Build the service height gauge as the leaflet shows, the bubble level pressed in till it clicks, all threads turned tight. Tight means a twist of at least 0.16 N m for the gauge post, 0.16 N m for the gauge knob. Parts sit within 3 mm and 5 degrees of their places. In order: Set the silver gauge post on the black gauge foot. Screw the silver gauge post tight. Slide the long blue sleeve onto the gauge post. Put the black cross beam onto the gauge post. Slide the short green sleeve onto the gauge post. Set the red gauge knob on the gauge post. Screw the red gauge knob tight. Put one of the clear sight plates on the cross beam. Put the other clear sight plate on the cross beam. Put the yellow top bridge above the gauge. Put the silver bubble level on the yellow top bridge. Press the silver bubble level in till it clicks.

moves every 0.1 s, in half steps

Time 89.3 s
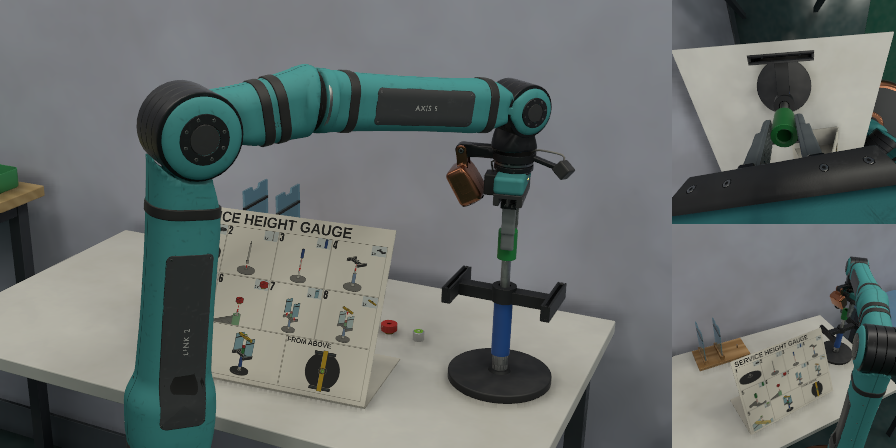C519 R572644640500600500470500404031

R497546499
R497556499
R498552501
R497540499
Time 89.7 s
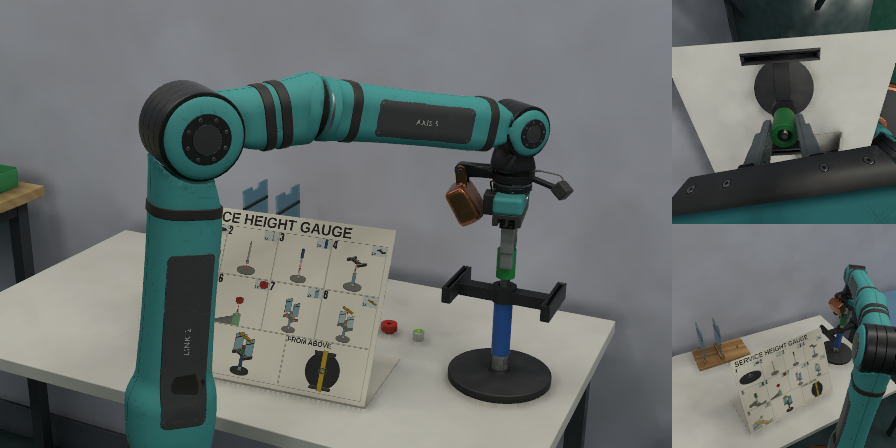C519 R572653640500600500470500404031

R497520499
hold
hold
R498498501500500500519
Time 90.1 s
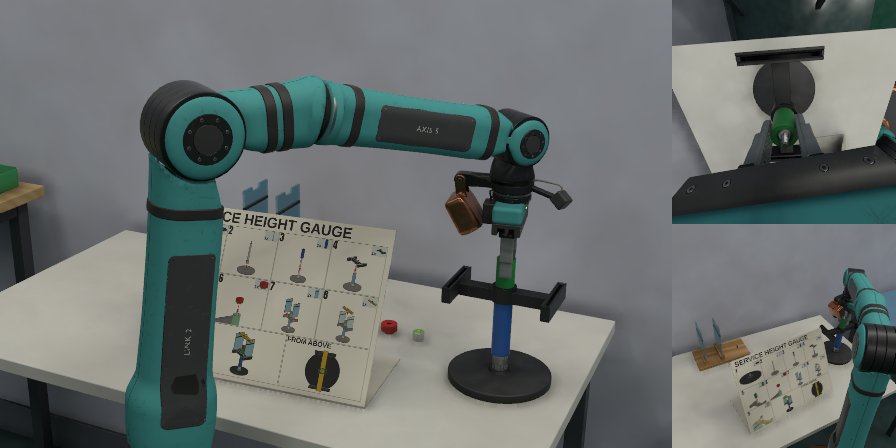C519 R572656640500600500470500404031

hold
hold
hold
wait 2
R497486499
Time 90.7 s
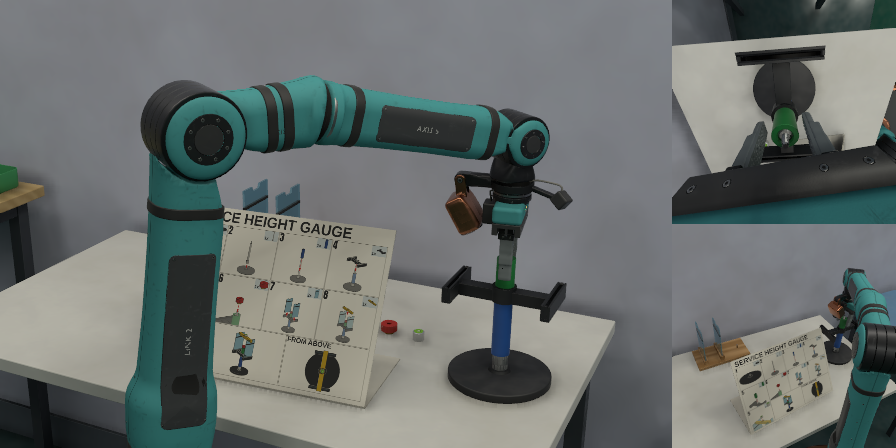C519 R572656640500600500470500404050

R497472499
R496444499
R494424502
R489414512
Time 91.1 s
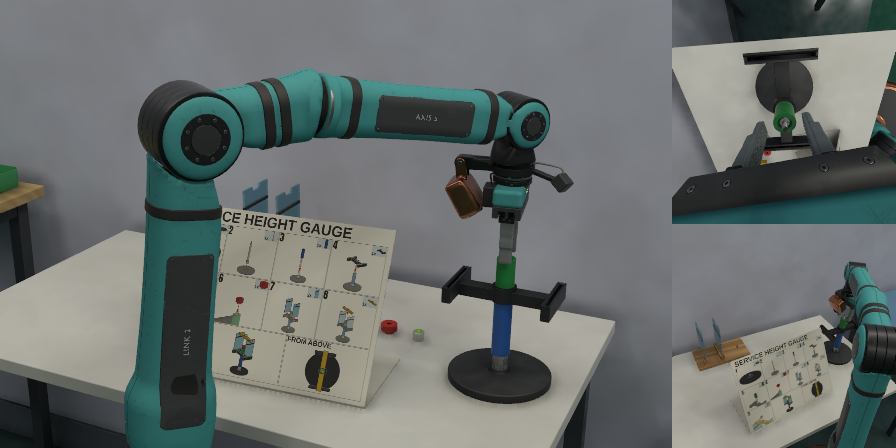C519 R572647640500600500470500404050

R481422525500500500503
R466448544
R452476561
R438514576
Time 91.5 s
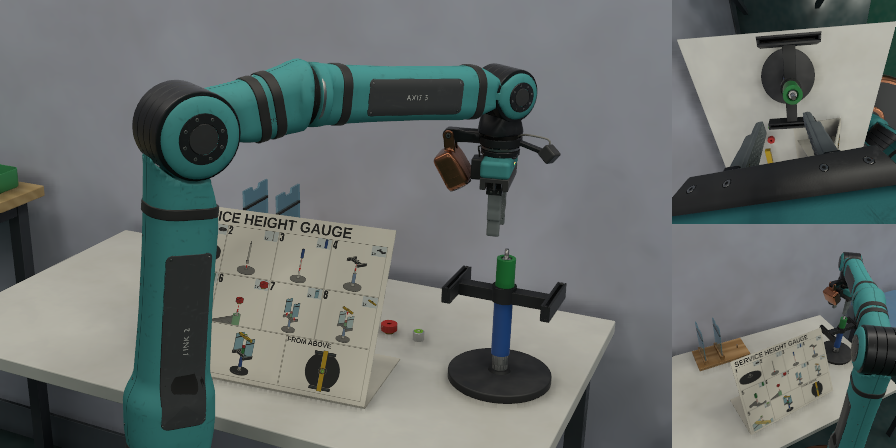C519 R566639648500600500470500404053

R430540585
R424564585
R425576582502500499500
R425586576502498499500
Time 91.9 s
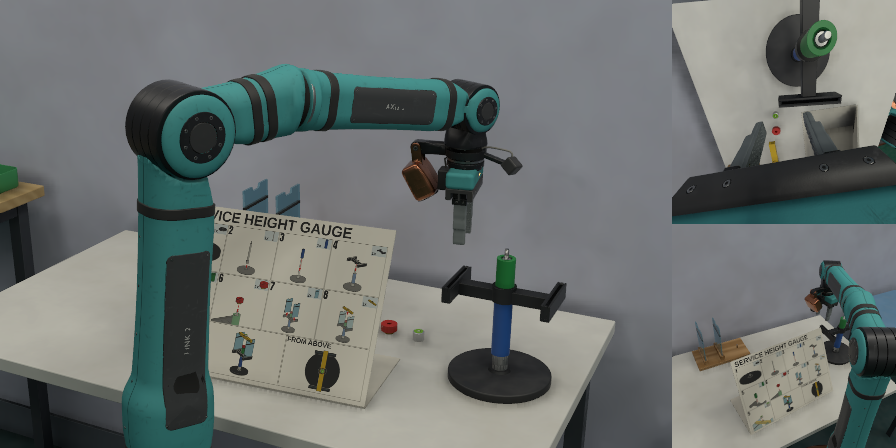C519 R554650663500600499470499405053

R426592571502496499500
R427596567502490499500
R427598564502486501500
R430600560502484501500
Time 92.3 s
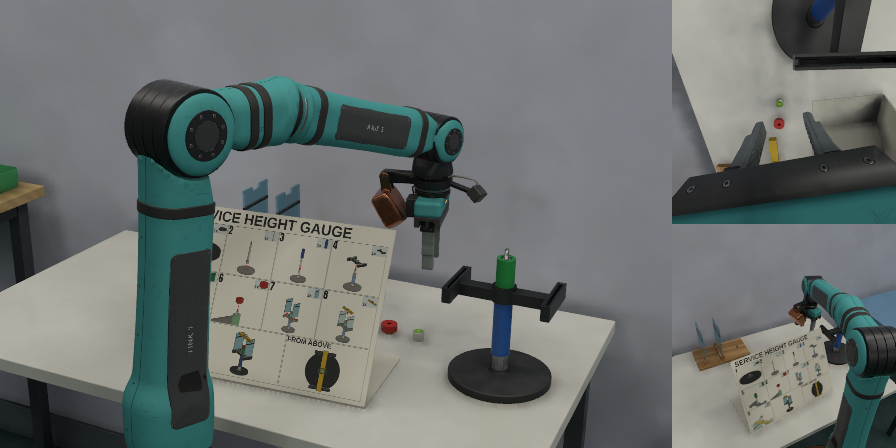C519 R542667674500600500476500403053

R430604556501484502500
R432606551500484500500
R434608547500484500500
R444602537502488500500
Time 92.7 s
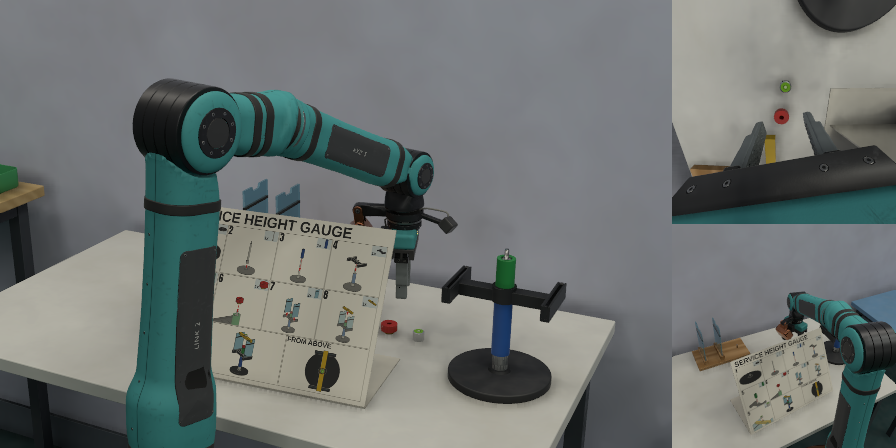C519 R530685683500600499485499401053

R454592528502492500500
R472568514
R485548506
R496524501
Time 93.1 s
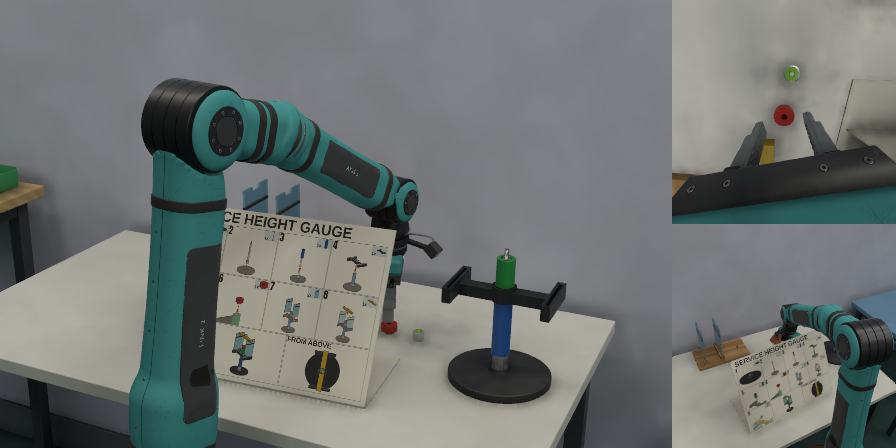C519 R526697686501600500487500401053

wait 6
R500498498
hold
hold
R500510498
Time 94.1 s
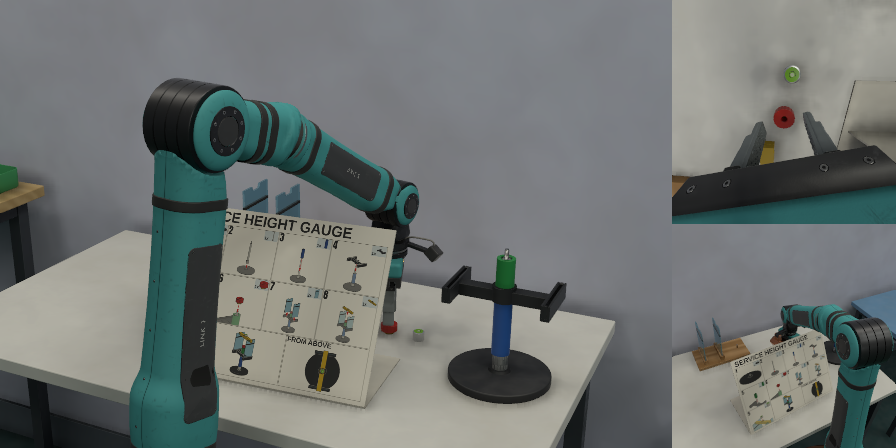C519 R526698686500600500487500401053

R500522498
R500532498
R498530498
R498522498
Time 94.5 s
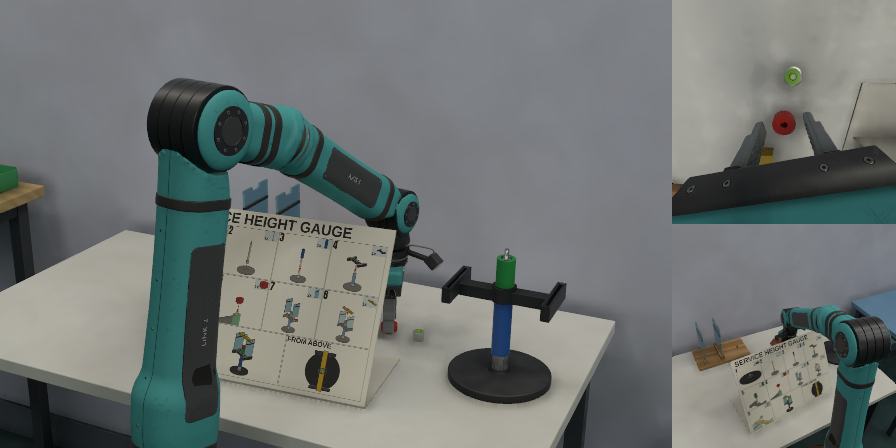C519 R526703686500600500487500401053

R498512500
R500504500
hold
hold
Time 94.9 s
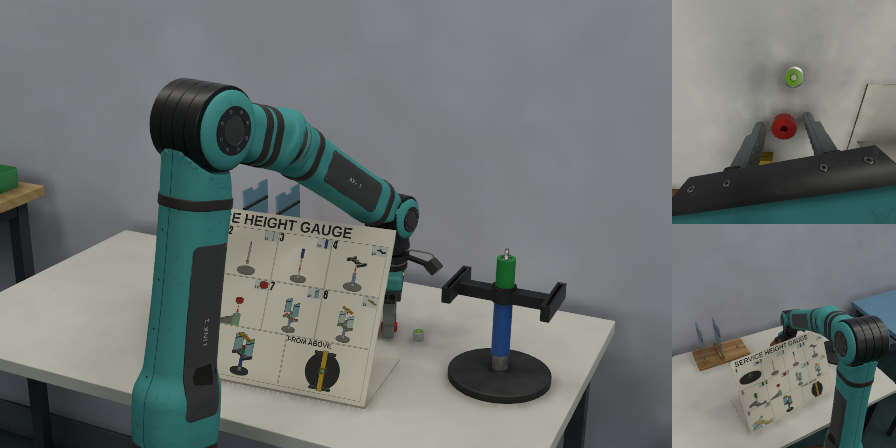C519 R526705686500600500487500401053

R498498498500498500460
R498498498500498500460
R498498498500500500460
hold
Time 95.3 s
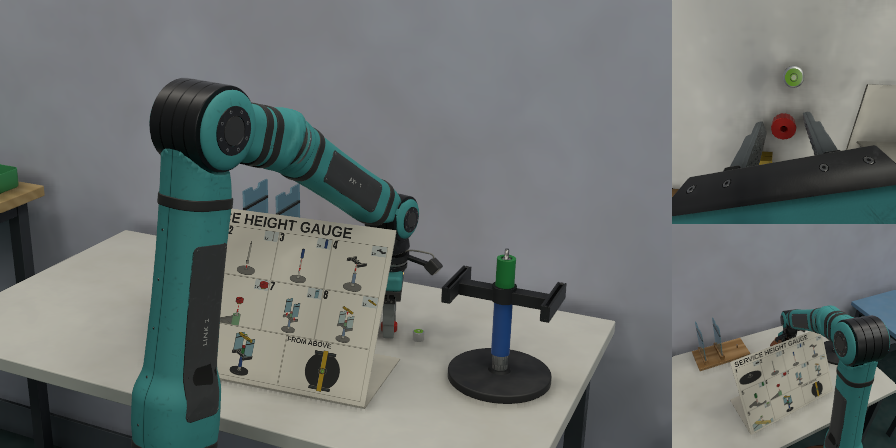C519 R526705686500600500488500401053

hold
hold
R500498500500500500466
hold
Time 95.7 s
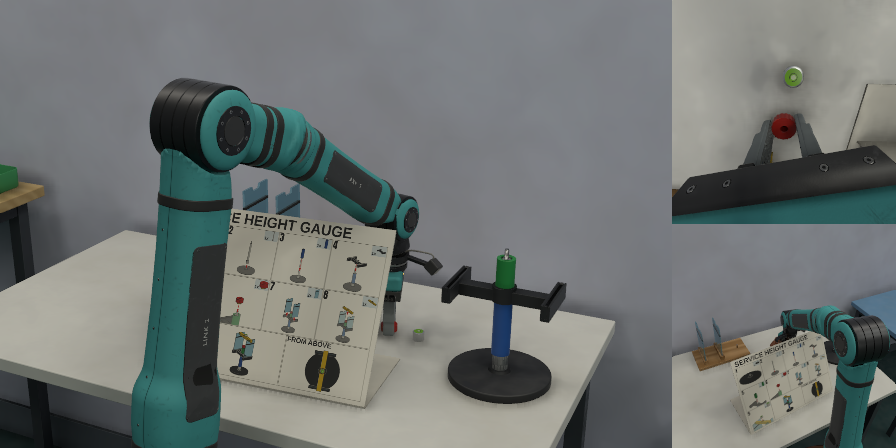C519 R526705686500600500487500401031

hold
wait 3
R498486498
R500470498
R505442495
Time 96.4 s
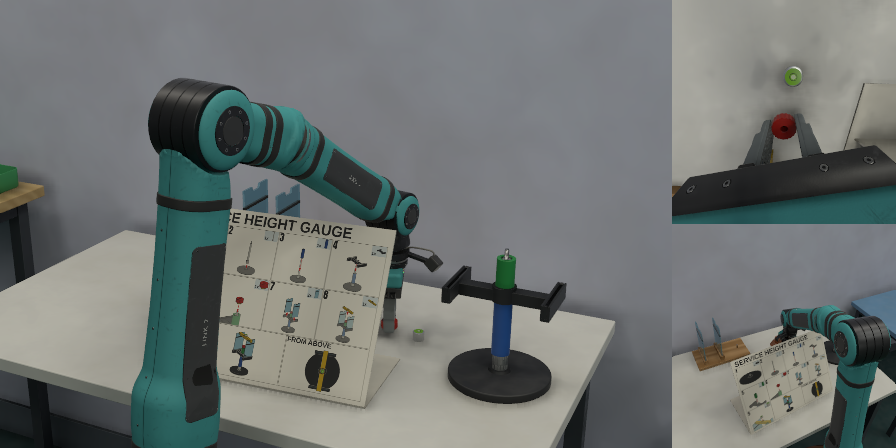C519 R526702686500600500488500401031

R515418492
R530394484
R543380476
R557376469
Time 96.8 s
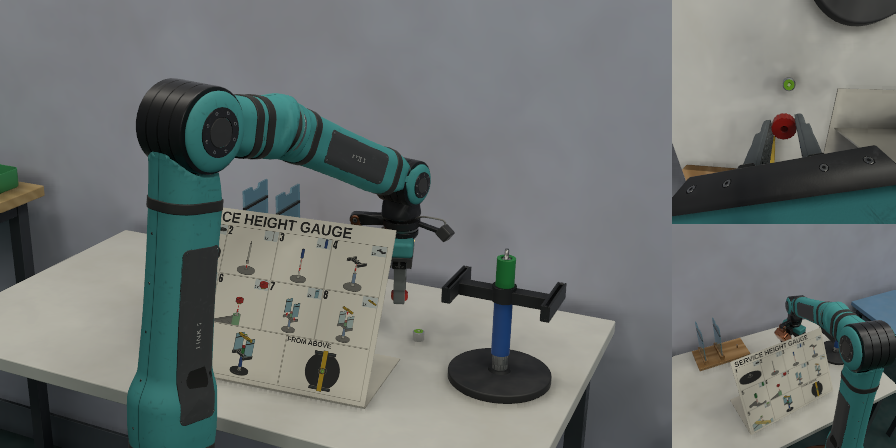C519 R532685683500600500488500401031

R564378462
R569384455
R572388447
R573394440500498500500
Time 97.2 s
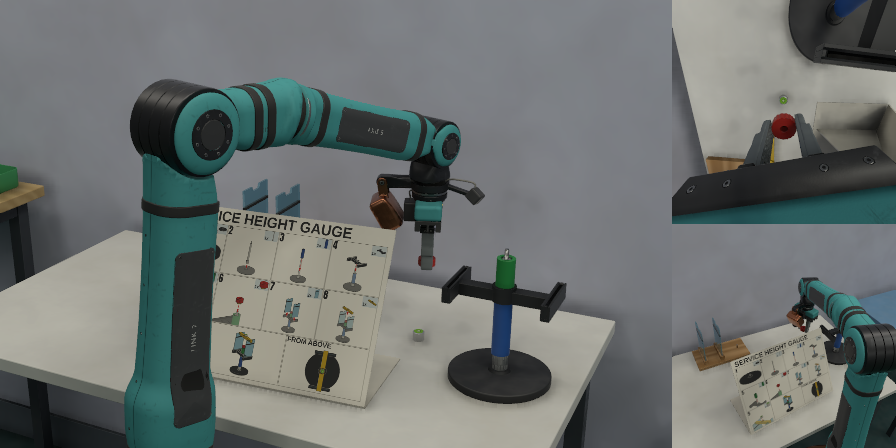C519 R544665676500600500488500401031

R574398434
R575404426498494500500
R575410419498492498500
R575418411498490498500
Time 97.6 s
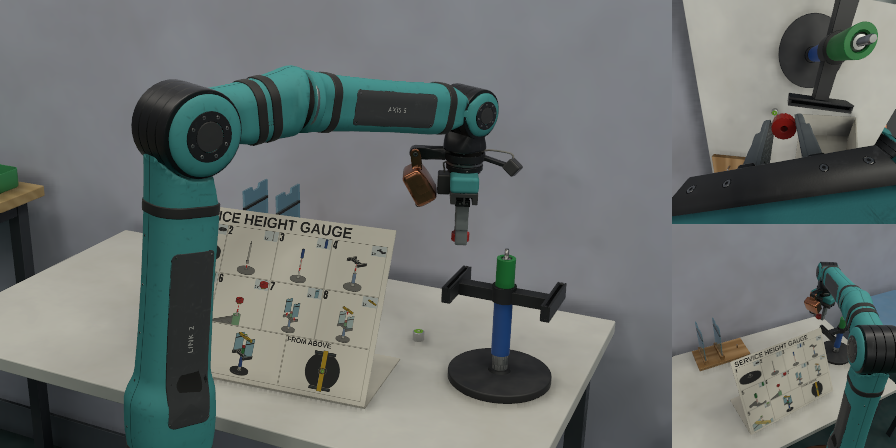C519 R557649663499600500491500400031

R571428405500492498500
R568440400498494498500
R559456400498496498500
R547474413498496498500
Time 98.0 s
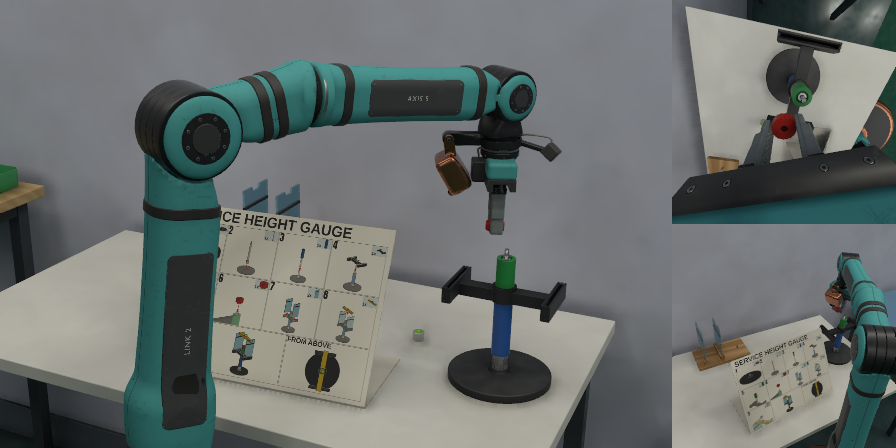C519 R569639646500600500495500400031

R531494434
R516510461
R505520482
R500516494
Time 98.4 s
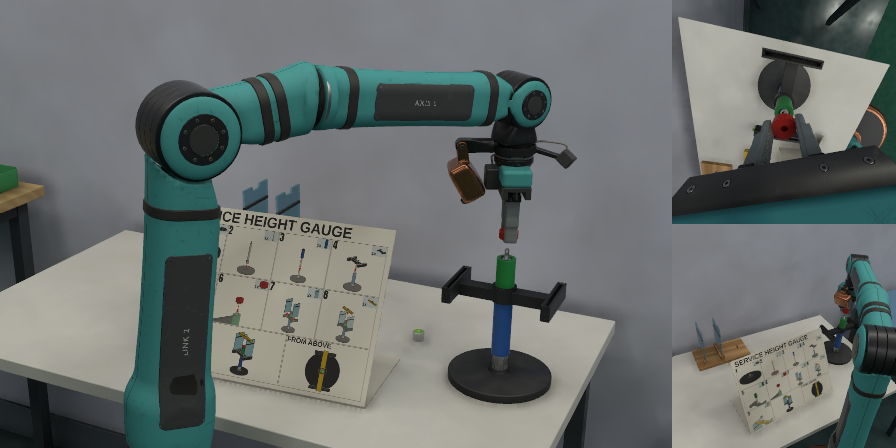C519 R572641640500600500496500400031

hold
hold
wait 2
R496500500
R496504500
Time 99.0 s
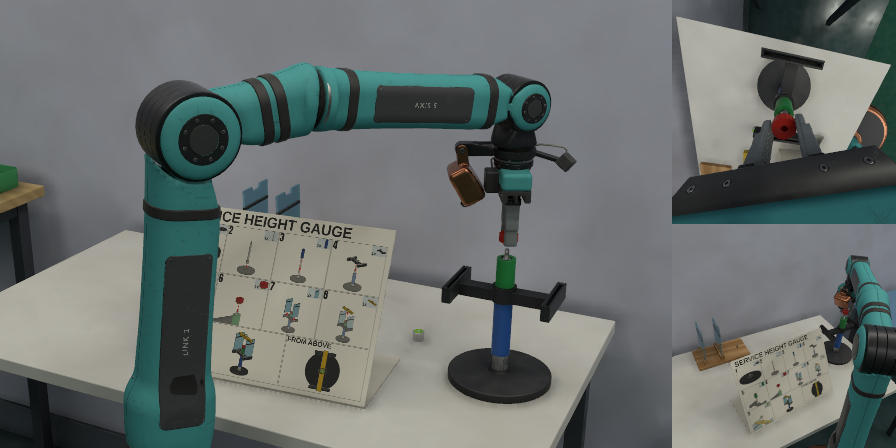C519 R572642640500600500496500400031

R496508500
R496510498
R496512498
R496514498
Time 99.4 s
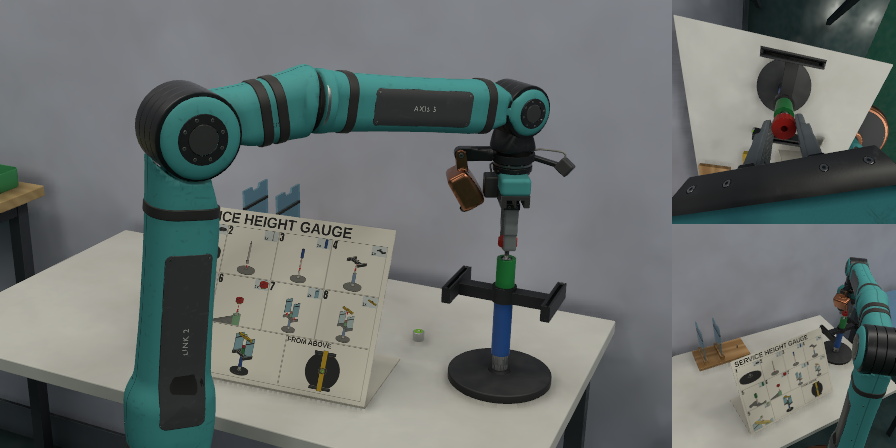C519 R572644640500600500496500400031

R498516500
R498514500
hold
R498502498
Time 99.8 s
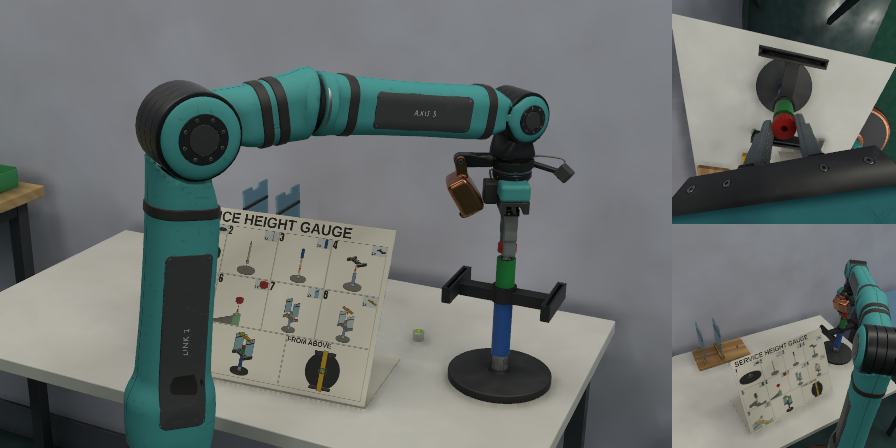C519 R572646640500600500496500400031

hold
hold
R498500500500544500500
R498500500500588500500
R498500498500624500500
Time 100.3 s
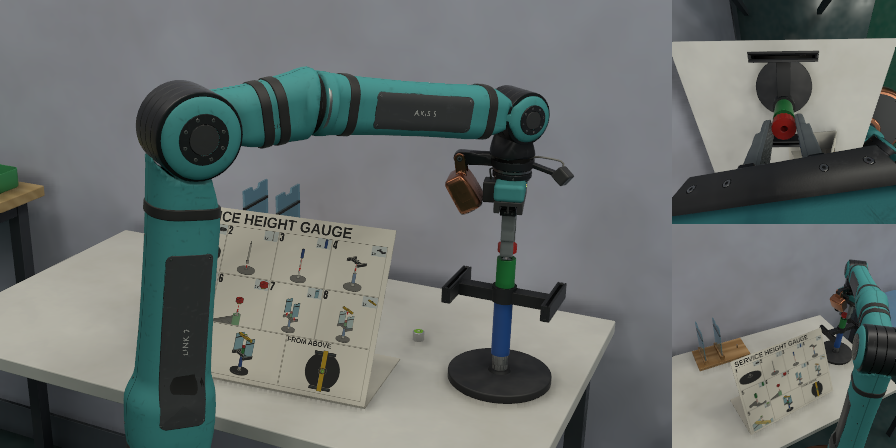C519 R572646640500600500467500406031

R498500499500632500500
R497500499500634500500
R497500500500634500500
R497500500500634500500
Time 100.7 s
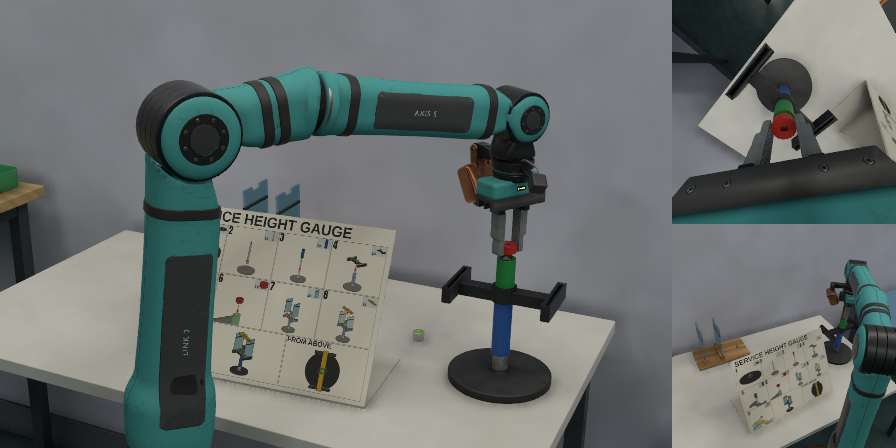C519 R572646640500600500410500457031

R498500499500634500500
R498500499500634500500
R498500500500634500500
R498500500500634500500
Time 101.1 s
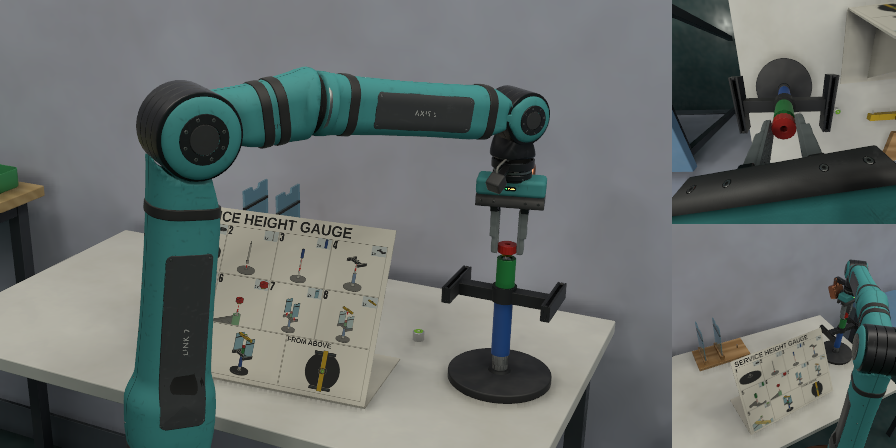C519 R572646640500600500406500535031

R498500501500634500500
R497500499500634500500
R497500500502634499500
R498500499501634498500
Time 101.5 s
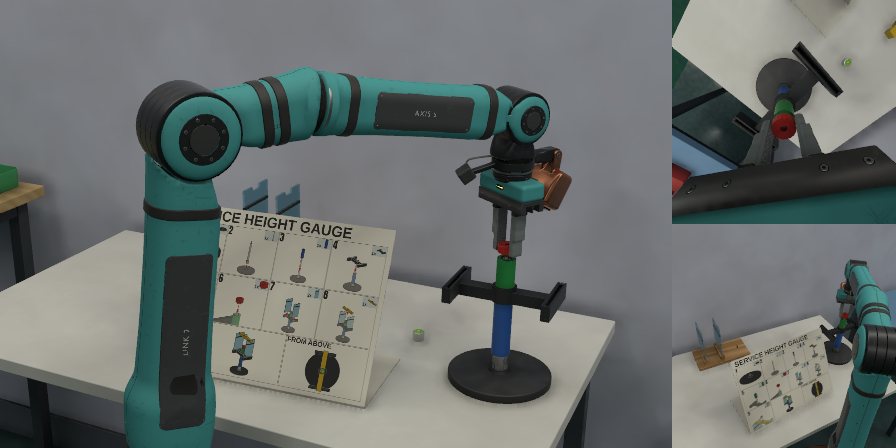C519 R571647640500600500459500591031

R498500499500632500500
R498500499500632500500
R498500500500634500500
R498500500500634500500
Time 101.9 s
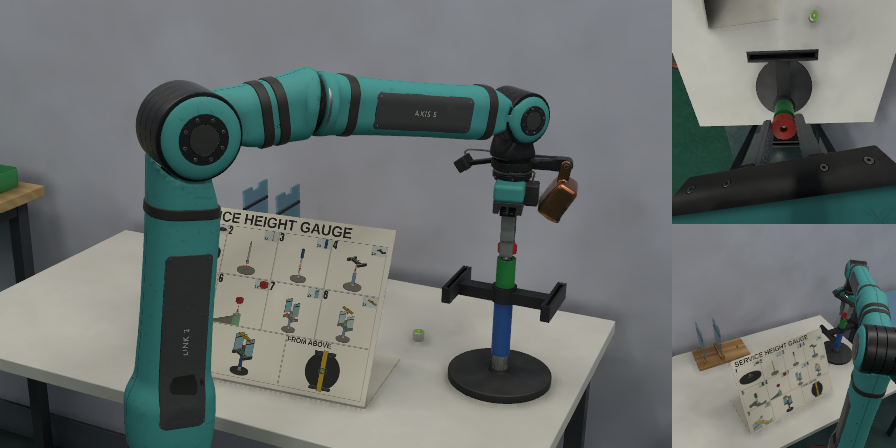C519 R571647640500600500536500593031

R500500500500634500500
R499500498500634500500
R499500498500634500500
R498500499500634500500
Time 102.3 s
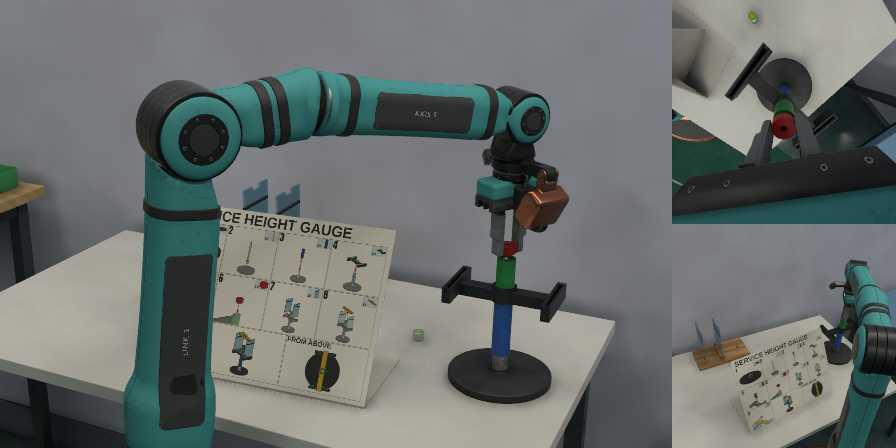C519 R572647640500600500592500540031

R498500499500634500500
R498500499500634500500
R498500500500626500500
R498500498500590500500
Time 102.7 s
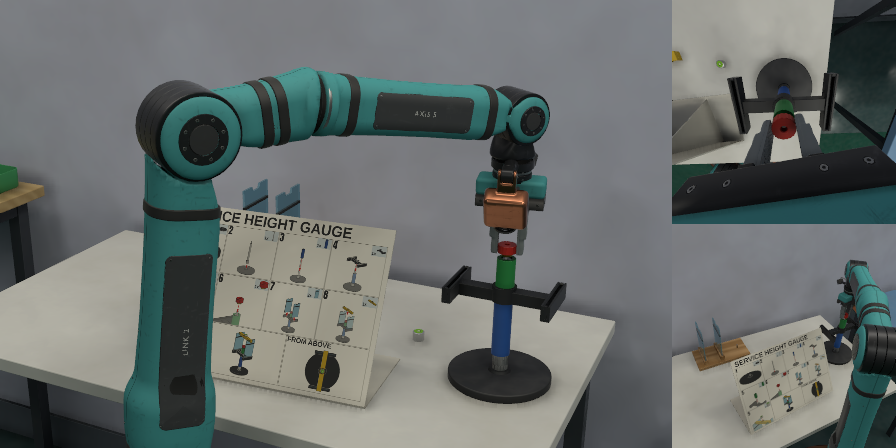C519 R572647640500600500594500465031

hold
hold
hold
hold
R497500499500500500512
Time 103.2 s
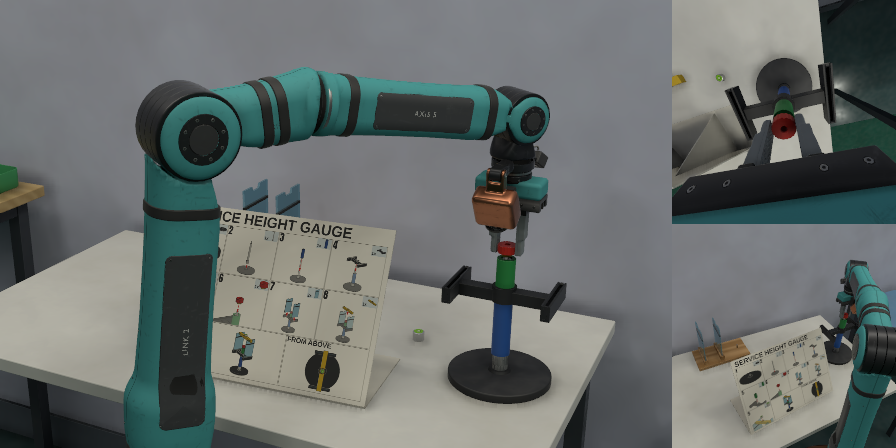C519 R572647640500600500589500454031

hold
hold
hold
R497496499500478500500
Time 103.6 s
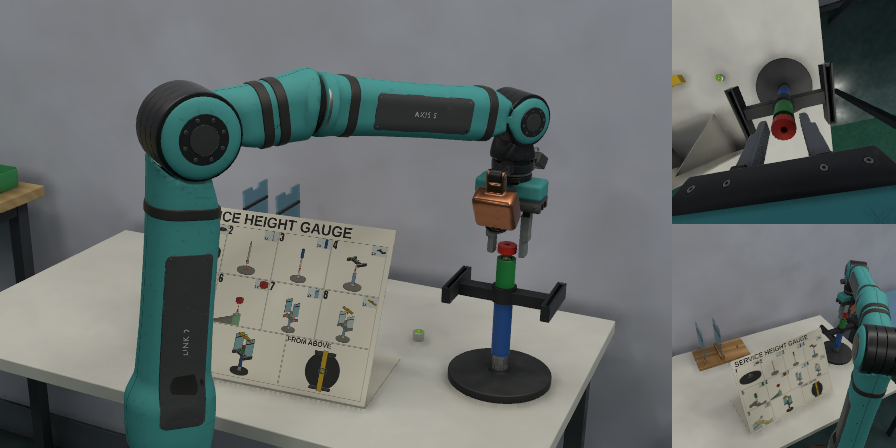C519 R572647640500600500589500454043

R497498499500436500500
R499498498500398500500
R497498499500376500500
R498496498500370498500
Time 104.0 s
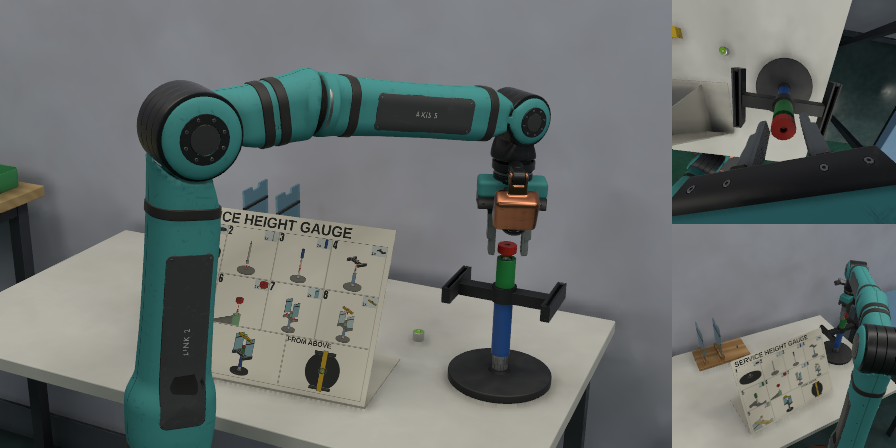C519 R572647640499600500600501501043

R498496500500370498500
R498496500500370498500
R498498499500370500500
R497498498500370500500
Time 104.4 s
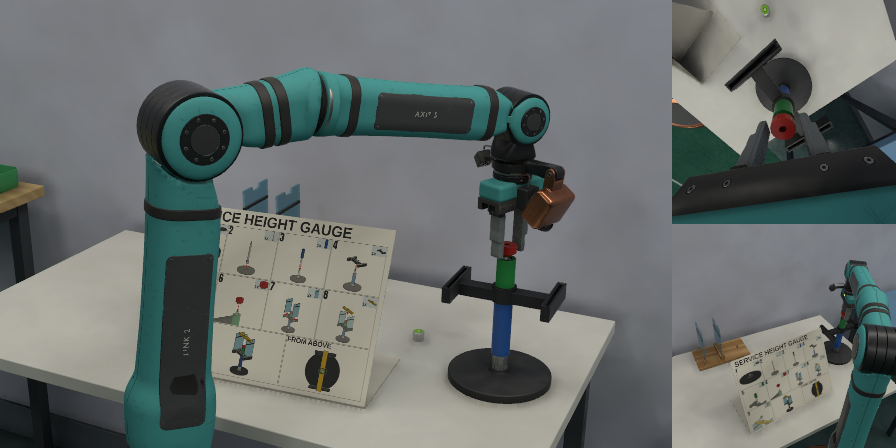C519 R572647640500600500570500571043

R497498497500370500500
R497496499502370499500
R497496499502370499500
R498496498500370500500
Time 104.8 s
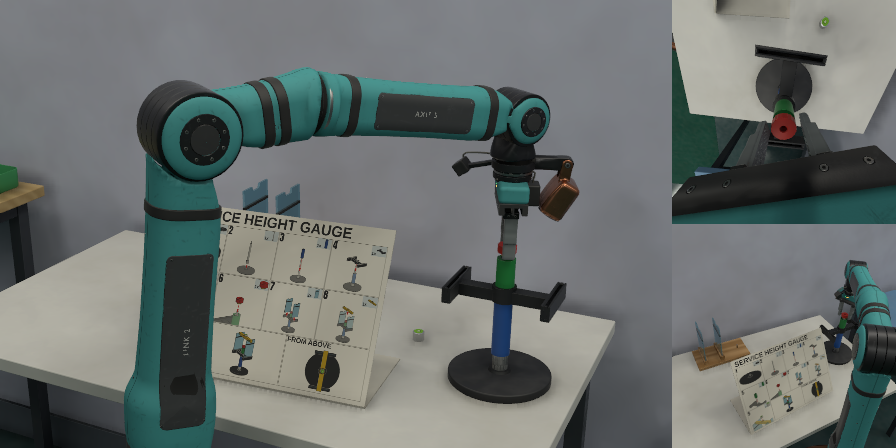C519 R572647640500600500500500600043

R498498498500370500500
R498498500500370500500
R498498499500370500500
R497496498501370498500
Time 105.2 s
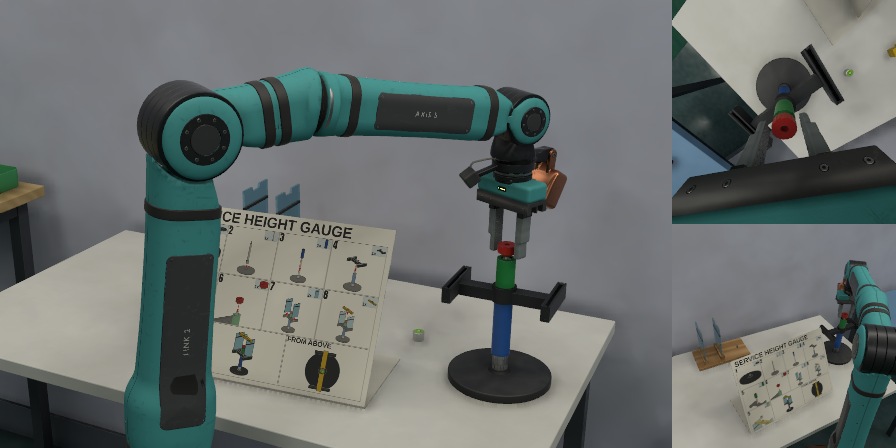C519 R572647640500600499430500571043

R496496499501370499500
R497496499500372500500
R497498499500372500500
R498498500500370502500
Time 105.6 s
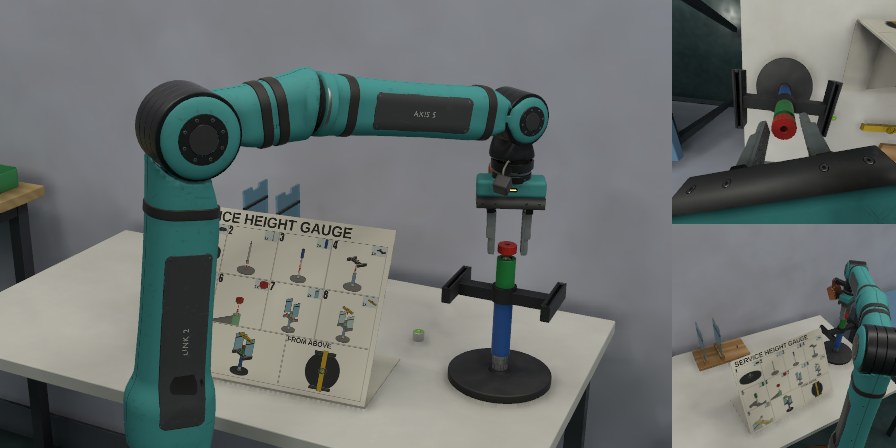C519 R572647640500600500400500502043

R498498498500370502500
R498496500500370500500
R498498499500370500500
R498498499500370500500
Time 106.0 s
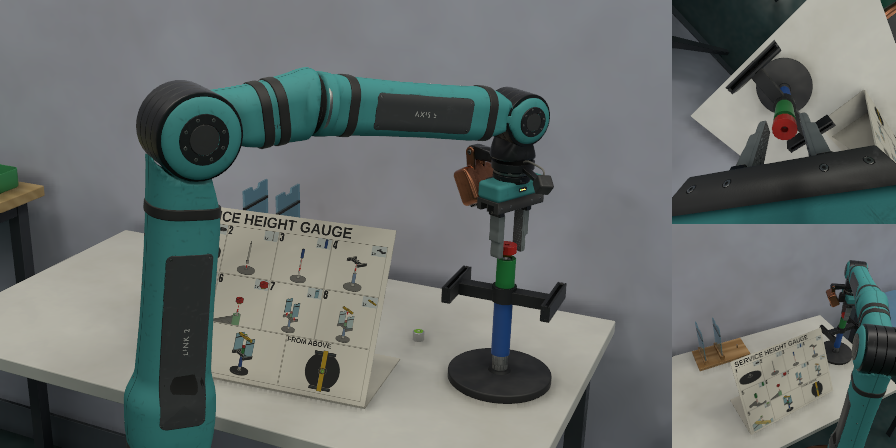C519 R572647640500600500427500431043

R497498497500370500500
R497498500500394500500
R497496499500434500500
hold
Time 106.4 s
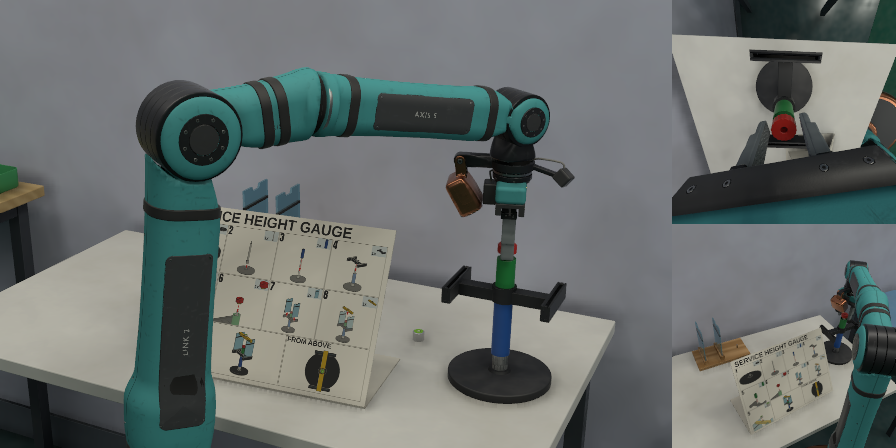C519 R572647640500600500484500401043

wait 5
R496498499
hold
hold
R496496501
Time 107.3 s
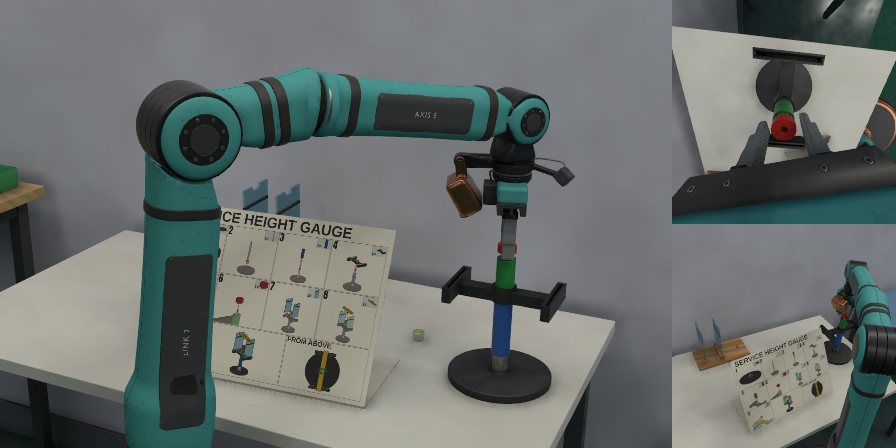C519 R572647640500600500487500401043

hold
hold
R498498498500500500460
R498498498500500500460
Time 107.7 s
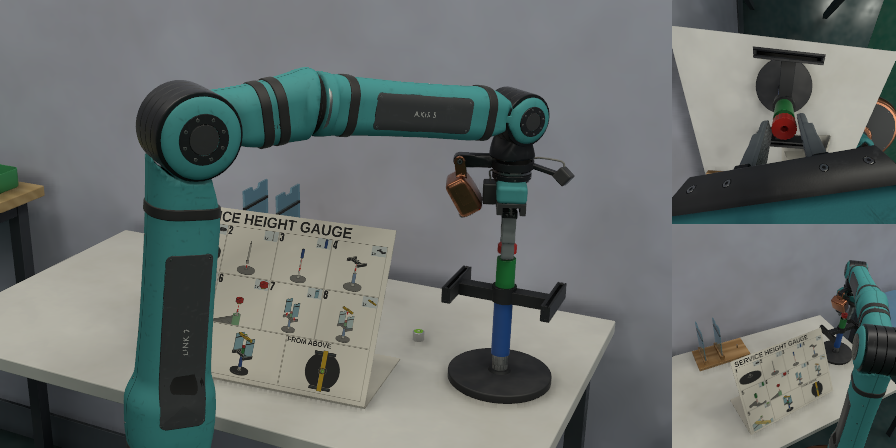C519 R571647640500600500487500401031

R498498498500500500463
hold
R498498498500508500500
R498498498500544500500
R498498498500586500500
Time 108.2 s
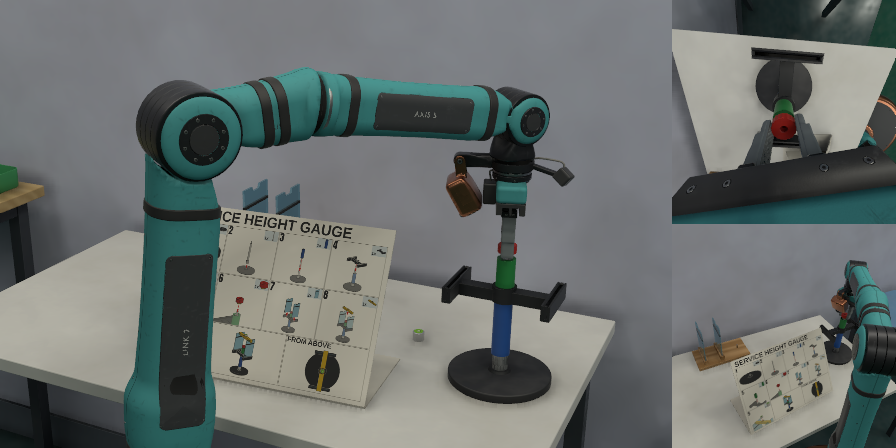C519 R571647640500600500480500402031

R498498498500616500500
R497498499500626500500
R497498499500628500500
R497498500500630500500
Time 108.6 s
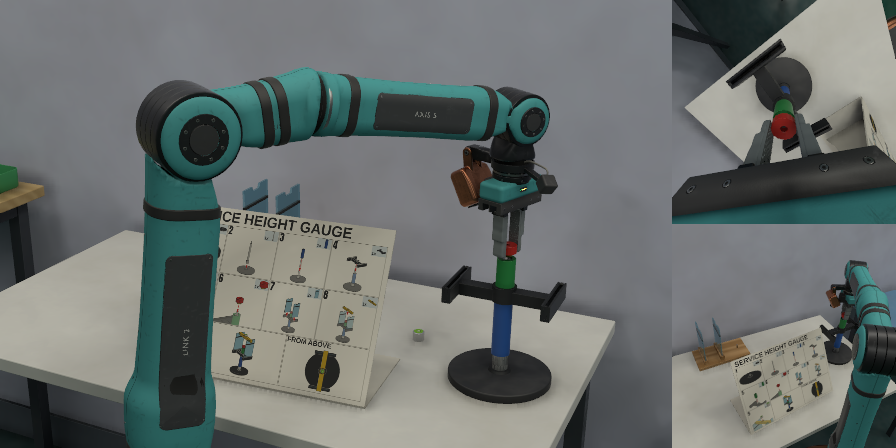C519 R571647640500600500421500439031

R497498498500630500500
R496498498500630500500
R496498499500630500500
R496498498500630500500
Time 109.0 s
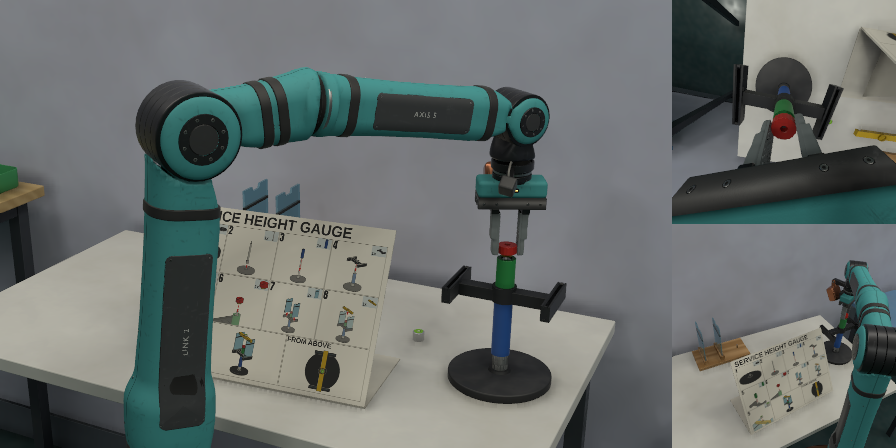C519 R571647640500600500401500512031

R498498498500630500500
R497498499500630500500
R497498499500630500500
R496498498500630500500
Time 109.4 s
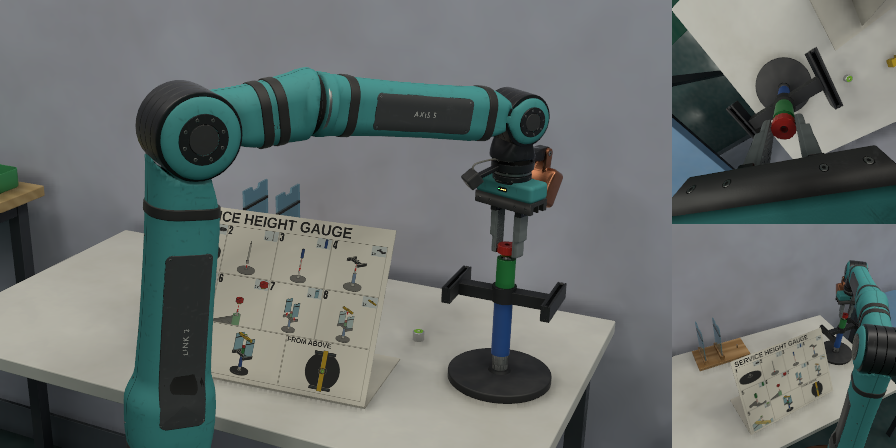C519 R572647640500600500438500578031

R496498499500630500500
R496498498500630500500
R496498499500630500500
R496498500500630500500
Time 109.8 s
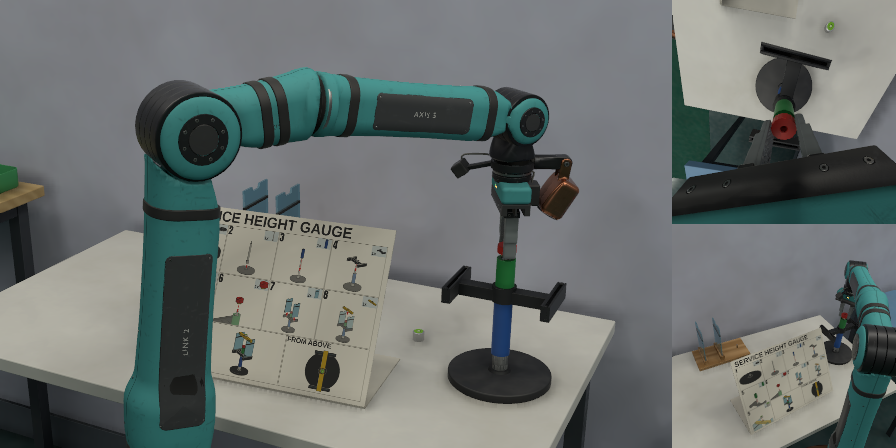C519 R572647640500600500510500599031

R496498500500630500500
R496498499500630500500
R497498499501630502500
R497498500501630502500
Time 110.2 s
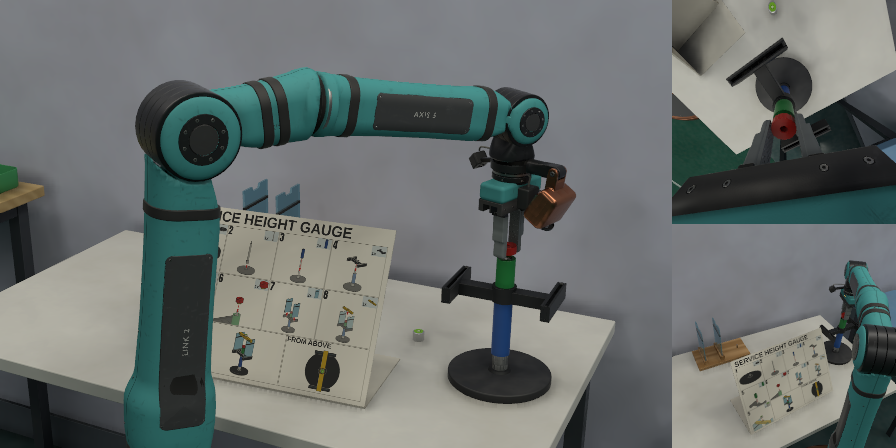C519 R572647640500600500577500563031

R497498500500630500500
R496498500500630500500
R496498499500630500500
R498498500502624500500
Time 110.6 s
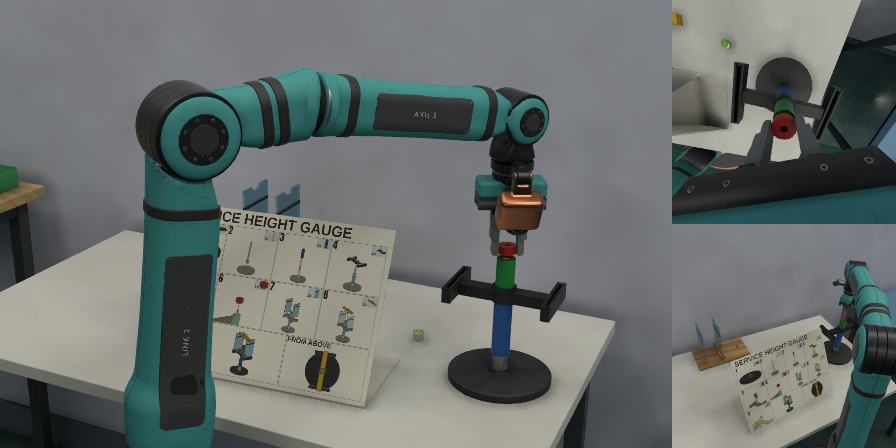C519 R571647640500600500600500491031

R498498500500588500500
hold
hold
R497498499
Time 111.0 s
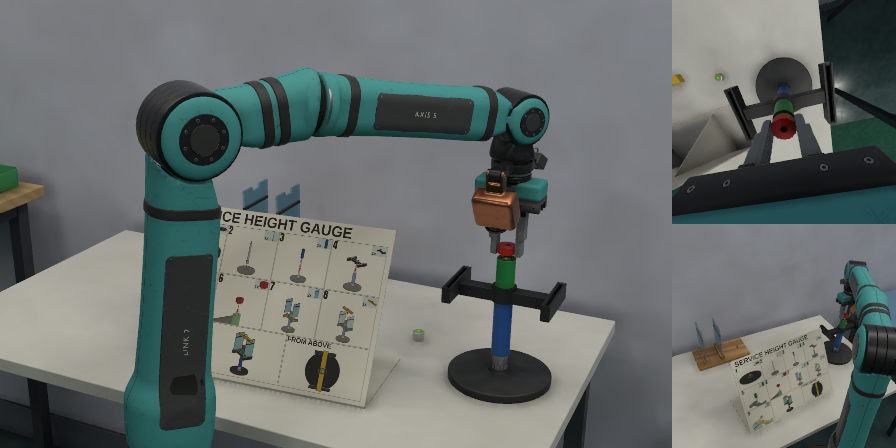C519 R571647640500600500589500454031

hold
R497498499500500500513
hold
hold
hold
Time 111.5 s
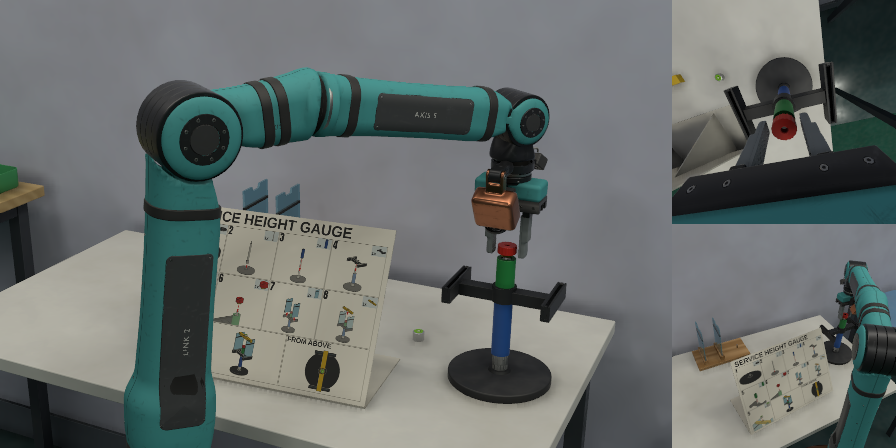C519 R571647640500600500589500454044

R497496499502492499500
R497496499502456499500
R497498499500416500500
R497498499500384500500
